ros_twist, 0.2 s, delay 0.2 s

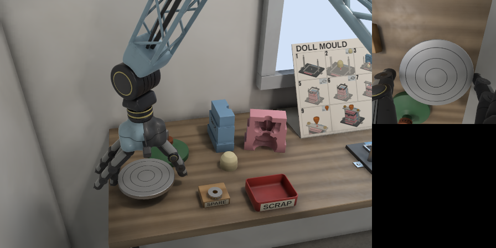R 625 420 53, 0 -1 -100, -13 99 -1, 152, tips 0 -91 176, 30 124 157, 0 89 178, -30 124 157. Camera -65 332 639, 85 -2 -53, -4 -100 -2

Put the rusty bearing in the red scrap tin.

twist: {linear: {x: 0.147, y: -0.052, z: 0.125}, angular: {x: 0.01, y: -0.01, z: 0.05}}
gripper: {position: 0.128}
thumb: {thumb_x: 0.000, thumb_y: 0.026, thumb_z: -0.001}
index: {index_x: 0.000, index_y: 0.000, index_z: 0.000}
middle: {middle_x: 0.000, middle_y: -0.034, middle_z: -0.002}
ring: {ring_x: 0.000, ring_y: 0.000, ring_z: 0.000}
